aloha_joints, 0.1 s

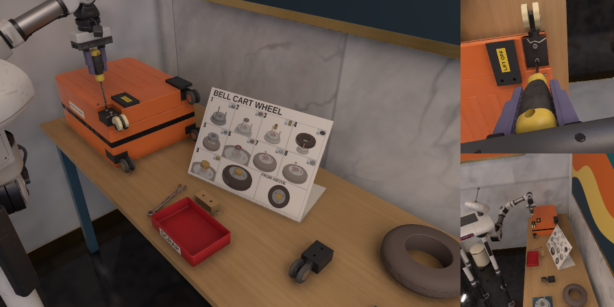R joints -56 112 73 77 70 110 84, 761 124 340, 0 0 -100, -92 39 0, 33. Torso joints 562. Base. Camera -142 -635 745, 79 28 -55, 33 -94 0
[-0.976, 1.961, 1.279, 1.352, 1.230, 1.921, 1.472, 0.30, 0.562, 0.000, 0.000, 0.000]

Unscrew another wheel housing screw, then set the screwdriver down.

[-0.995, 1.998, 1.334, 1.367, 1.180, 1.869, 0.908, 0.00, 0.562, 0.000, 0.000, 0.000]
